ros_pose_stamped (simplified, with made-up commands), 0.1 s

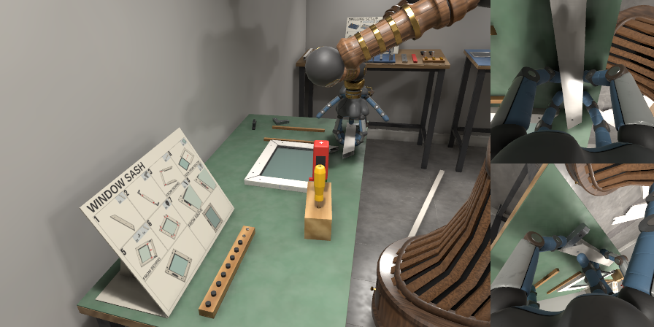R 512 -131 32, -12 45 -88, -22 86 47, 36, tips 0 -28 179, 146 0 157, 0 28 179, -146 0 157. L 469 30 17, 0 3 -100, -54 -84 -2, 49, tips 0 35 177, 35 -4 177, 2 -34 177, -36 3 177. Base. Camera 84 1424 653, 48 -74 -46, -85 -52 -6
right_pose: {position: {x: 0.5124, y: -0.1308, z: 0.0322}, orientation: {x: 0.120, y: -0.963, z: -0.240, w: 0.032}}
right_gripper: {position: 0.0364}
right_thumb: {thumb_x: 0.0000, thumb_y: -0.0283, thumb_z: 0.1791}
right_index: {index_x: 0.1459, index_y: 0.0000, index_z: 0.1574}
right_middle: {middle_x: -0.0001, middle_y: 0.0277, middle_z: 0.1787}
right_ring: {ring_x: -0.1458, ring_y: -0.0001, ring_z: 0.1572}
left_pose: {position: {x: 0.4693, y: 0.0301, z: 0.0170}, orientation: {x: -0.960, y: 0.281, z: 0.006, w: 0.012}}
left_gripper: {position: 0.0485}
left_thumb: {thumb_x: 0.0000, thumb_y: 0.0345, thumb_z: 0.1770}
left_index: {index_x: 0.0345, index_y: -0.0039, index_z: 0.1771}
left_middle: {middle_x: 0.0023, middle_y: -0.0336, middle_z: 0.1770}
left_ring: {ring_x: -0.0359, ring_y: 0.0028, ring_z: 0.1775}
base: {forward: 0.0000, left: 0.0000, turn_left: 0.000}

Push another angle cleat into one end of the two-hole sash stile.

right_pose: {position: {x: 0.5123, y: -0.1302, z: 0.0320}, orientation: {x: 0.120, y: -0.963, z: -0.240, w: 0.032}}
right_gripper: {position: 0.0351}
right_thumb: {thumb_x: 0.0000, thumb_y: -0.0270, thumb_z: 0.1784}
right_index: {index_x: 0.1454, index_y: 0.0000, index_z: 0.1579}
right_middle: {middle_x: 0.0001, middle_y: 0.0283, middle_z: 0.1784}
right_ring: {ring_x: -0.1454, ring_y: -0.0001, ring_z: 0.1576}
left_pose: {position: {x: 0.4700, y: 0.0304, z: 0.0148}, orientation: {x: -0.960, y: 0.280, z: 0.006, w: 0.016}}
left_gripper: {position: 0.0333}
left_thumb: {thumb_x: 0.0000, thumb_y: 0.0224, thumb_z: 0.1719}
left_index: {index_x: 0.0194, index_y: 0.0113, index_z: 0.1708}
left_middle: {middle_x: -0.0110, middle_y: -0.0160, middle_z: 0.1680}
left_ring: {ring_x: -0.0196, ring_y: -0.0110, ring_z: 0.1702}
base: {forward: 0.0001, left: 0.0001, turn_left: 0.000}
